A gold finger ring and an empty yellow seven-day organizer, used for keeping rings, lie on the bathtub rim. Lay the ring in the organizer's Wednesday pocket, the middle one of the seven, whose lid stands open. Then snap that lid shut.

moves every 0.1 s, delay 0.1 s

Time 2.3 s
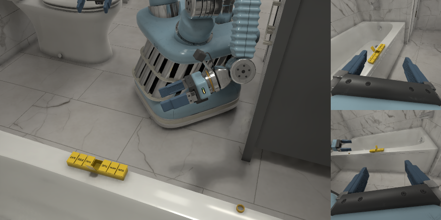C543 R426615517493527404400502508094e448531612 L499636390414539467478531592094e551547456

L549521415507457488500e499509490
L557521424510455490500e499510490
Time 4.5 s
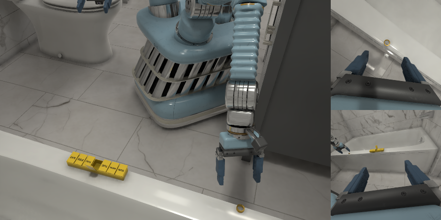C543 R426615517493527404400502508094e447531612 L546663354504590457400500491067e549560444

L503511475e512530486
L505515472500499500480e510536484
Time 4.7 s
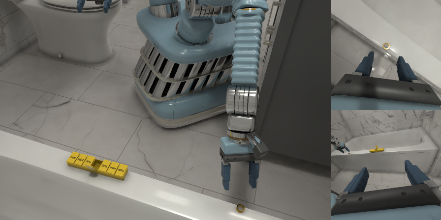C543 R426615517493527404400502508094e447531612 L547665349504590457400500491047e552566441

L503517474
L502517480
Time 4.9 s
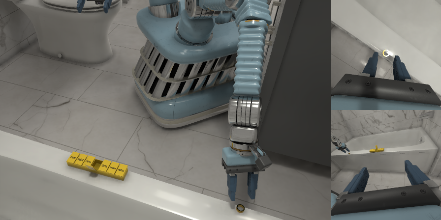C543 R426615517493527404400502508094e447531612 L548668345504591458400500491040e553573438

L501514487
L501509493
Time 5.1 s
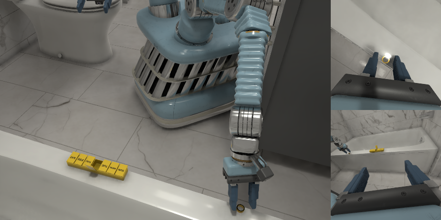C543 R426615517493527404400502508094e447531612 L548672342504591458400500491040e553579436

hold
L500499500
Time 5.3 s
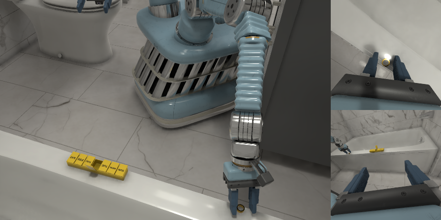C543 R426615517493527404400502508094e447531612 L548673341504590458400500491040e552580435

hold
L500498501499500501475
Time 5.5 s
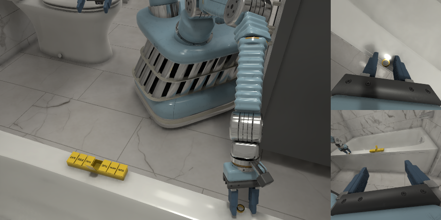C543 R426615517493527404400502508094e447531612 L548673341504590457400500491040e552580435

hold
L500498500500500500500
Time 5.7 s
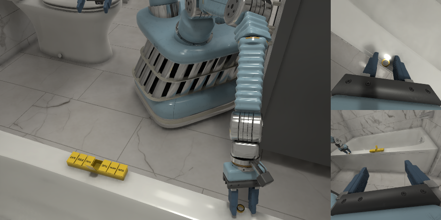C543 R426615517493527404400502508094e447531612 L548673341504590457400499491021e553580435

hold
hold
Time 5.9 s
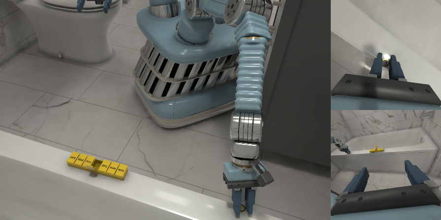C543 R426615517493527404400502508094e447531612 L548673341504590457400500491021e553580435

hold
hold
hold
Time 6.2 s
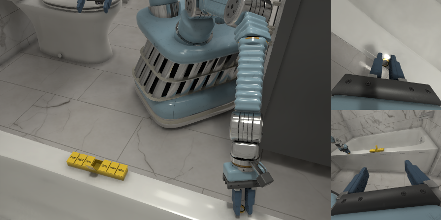C543 R426615517493527404400502508094e447531612 L548673341504590457400500491021e553580435

hold
hold
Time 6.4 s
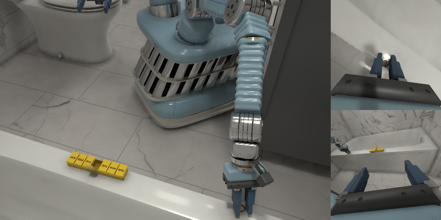C543 R426615517493527404400502508094e447531612 L548673341504590457400500491021e553580435

L501497501
L501496501
hold
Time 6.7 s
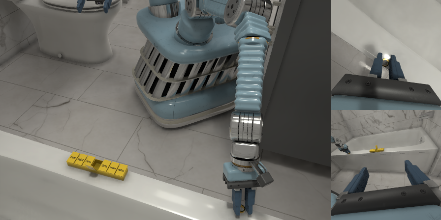C543 R426615517493527404400502508094e447531612 L548673341504590457400500491021e553580435

L500497501
hold
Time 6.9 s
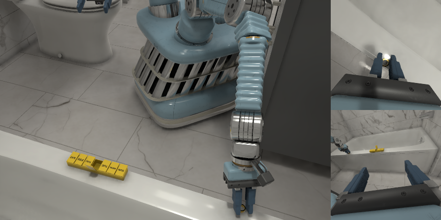C543 R426615517493527404400502508094e447531612 L548673341504590457400500491021e553580435

hold
L495487502500501500500
L488475505500503500500
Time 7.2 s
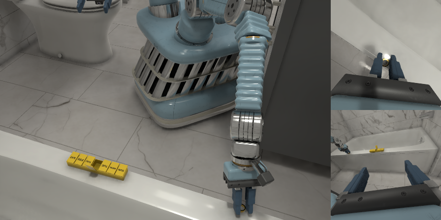C543 R426615517493527404400502508094e447531612 L548672341504590457400500491021e553579436

L474468510500505500500
L462470515500506500500
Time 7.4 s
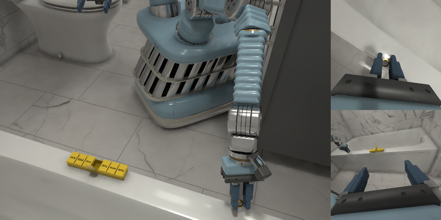C543 R426615517493527404400502508094e447531612 L543666343502590457400500494021e551573438

L453475518500506500500
L450479520500506500500
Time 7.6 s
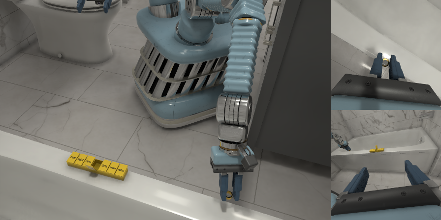C543 R426615517493527404400502508094e447531612 L534661346501590457400500499021e548567440

L448484520500506500500
L447487520501506501500
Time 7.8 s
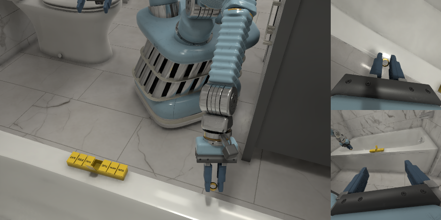C543 R426615517493527404400502508094e447531612 L523657350499590456400500503021e544563441

L447490520501506501500
L446491521500506500500
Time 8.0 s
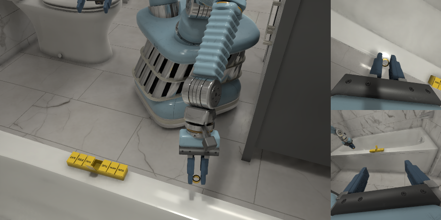C543 R426615517493527404400502508094e447531612 L512656354497590457400500507021e540560443

L446493521500506500500
L446494520500506500500
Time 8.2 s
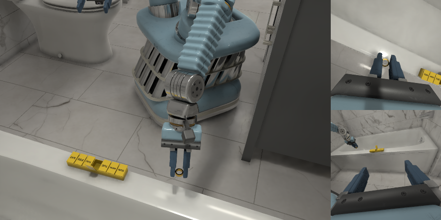C543 R426615517493527404400502508094e447531612 L499654359495590457401500512021e535558444

L446496520501506500500
L446497520500506500500
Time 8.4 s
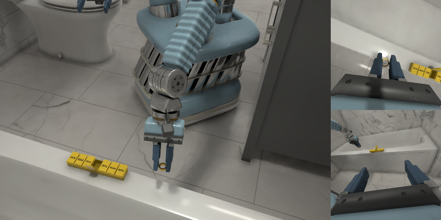C543 R426615517493527404400502508094e448531612 L490654362493590458401500515021e530557444

L446498520500506500500
L446499520500506500500
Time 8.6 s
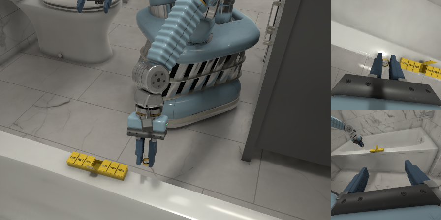C543 R426615517493527404400502508094e448531612 L476654367491590458402500521021e525557444

L446502519500506500500
L446505518500506501500
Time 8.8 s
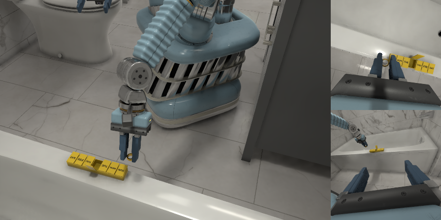C543 R426615517493527404400502508094e448531612 L468655370490591459403500524021e520559444

L450507516500505501500
L455510514500504501500
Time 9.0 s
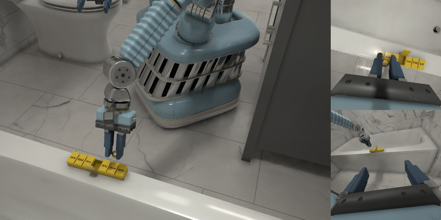C543 R426615517493527404400502508094e448531612 L458656373488591459404500527021e515561444

L467512508
L479513504
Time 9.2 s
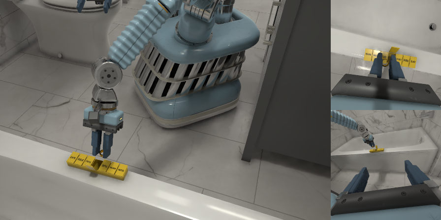C543 R426615517493527404400502508094e448531612 L450659375487591460404499529021e510564443

L491507501
L497502501
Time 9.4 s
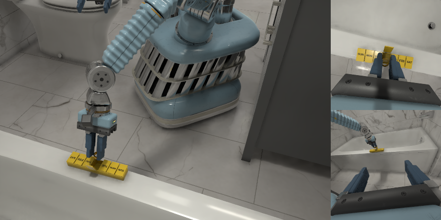C543 R426615517493527404400502508094e448531612 L448662375487590459404499529021e508566443

hold
hold
hold
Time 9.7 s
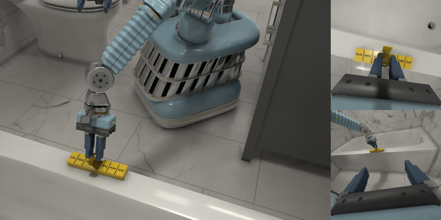C543 R426615517493527404400502508094e448531612 L447662375487590459404499529021e508566443

L500501499500500499500
L500506497
L499510497
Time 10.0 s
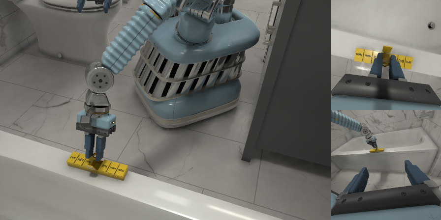C543 R426615517493527404400502508094e448531612 L447663375488591460404500529021e507568442

L500511497
L500509498
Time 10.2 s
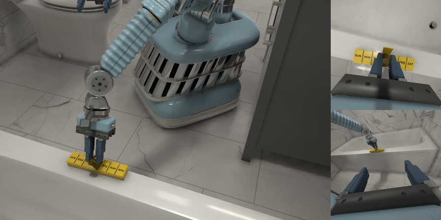C543 R426615517493527404400502508094e448531612 L447665374488591460404500529021e506570441

L501506499500500500510
L500502501500500500508
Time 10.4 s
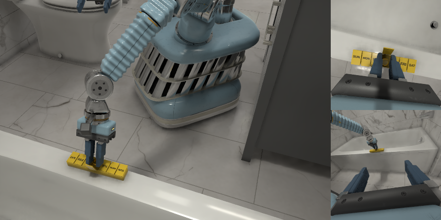C543 R426615517493527404400502508094e448531612 L447667373488591460404500529021e506571441

hold
hold
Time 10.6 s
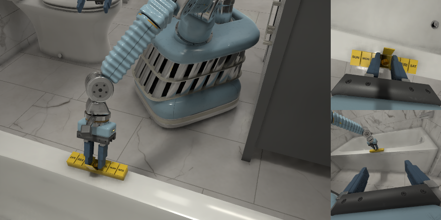C543 R426615517493527404400502508094e448531612 L447668374488591460404500529029e506571441

hold
hold
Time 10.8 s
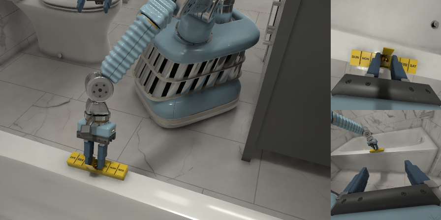C543 R426615517493527404400502508094e448531612 L447668374488591460404500529029e506571441

hold
L501497500499500500491
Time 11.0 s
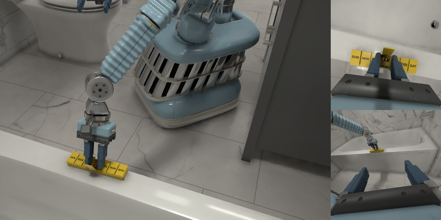C543 R426615517493527404400502508094e448531612 L447668374488591460404500529029e506571441

L500495500494500501500
L500493500489499503480e486485513
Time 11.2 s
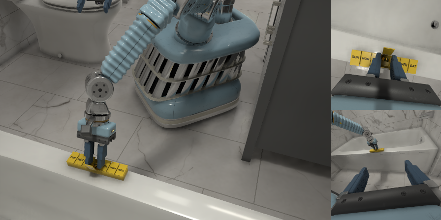C543 R426615517493527404400502508094e448531612 L447668373488590459404500529020e505570442

L499493500485499504500e477481520
L500493498483500505500e469483525
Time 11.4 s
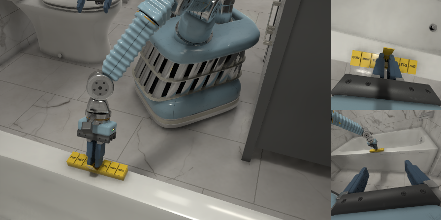C543 R426615517493527404400502508094e448531612 L447667373486586451404501528000e501566445

L500495499484500505500e472489522
L501497500487500504500e487497510
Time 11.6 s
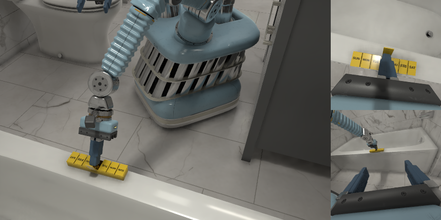C543 R426615517493527404400502508094e448531612 L447666373483579441404501529000e495563450

L501498499488500504500
L499500498490500504500
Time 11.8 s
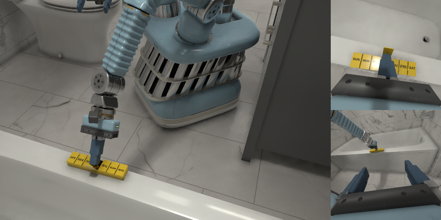C543 R426615517493527404400502508094e448531612 L447666373481572433404501528000e495563450

L498499499492500503500
hold
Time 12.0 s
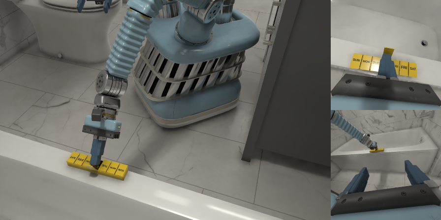C543 R426615517493527404400502508094e448531612 L447666372479568430404500528000e497565449

L500498500
hold
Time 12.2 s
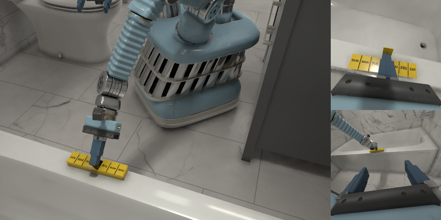C543 R426615517493527404400502508094e448531612 L447666372479567428404501528000e497565448

hold
L500499501
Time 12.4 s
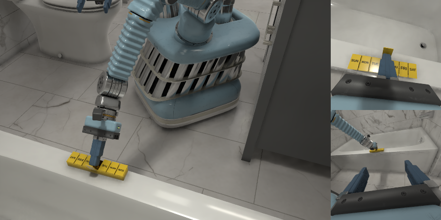C543 R426615517493527404400502508094e448531612 L447667372479567428404501528000e497565448

L500501501
L500502502
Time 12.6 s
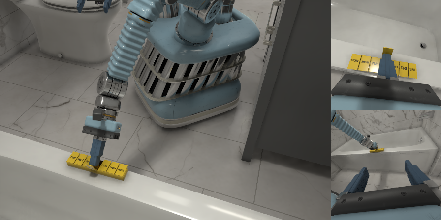C543 R426615517493527404400502508094e448531612 L447667372479566428404501528000e497565448

hold
L501501504501500500500
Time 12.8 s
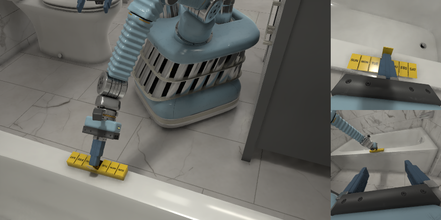C543 R426615517493527404400502508094e448531612 L447667372479566428404500528000e497565448

L502502505
L502502507
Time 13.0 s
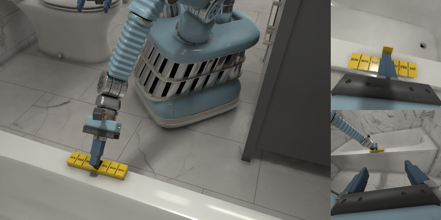C543 R426615517493527404400502508094e448531612 L447667373479567428404500528000e497565448

L502502507
L502501506
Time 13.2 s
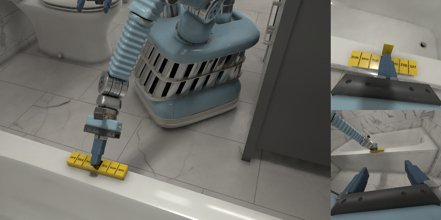C543 R426615517493527404400502508094e448531612 L447668375479567429404500528000e497565448

L502500504
hold
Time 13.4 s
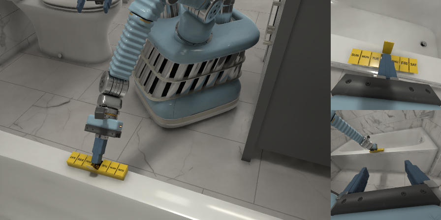C543 R426615517493527404400502508094e448531612 L448669376479567429404500528000e497565448

L501498501
L501494501502500500500
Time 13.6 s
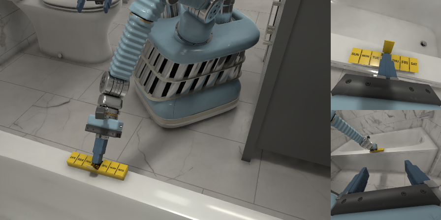C543 R426615517493527404400502508094e448531612 L448668376479567429404500528000e497565448

L501490501504500499512
L501489500508500497500
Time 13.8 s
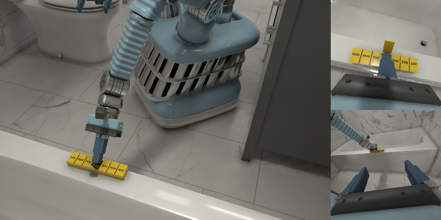C543 R426615517493527404400502508094e448531612 L448667376480570432404500528012e498563449

L501490499511500496500
L499491497511500497514e490495509
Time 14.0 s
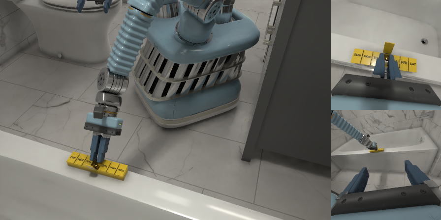C543 R426615517493527404400502508094e448531612 L448666375482575436404501528012e495561452

L498492497510500497500e501500499
L498496497511500497500e514506487
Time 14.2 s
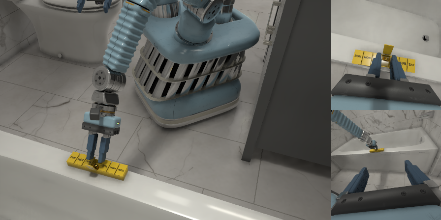C543 R426615517493527404400502508094e448531612 L448664374483579441404501528026e495561452

L499497498512500497500
L500498498514500496500
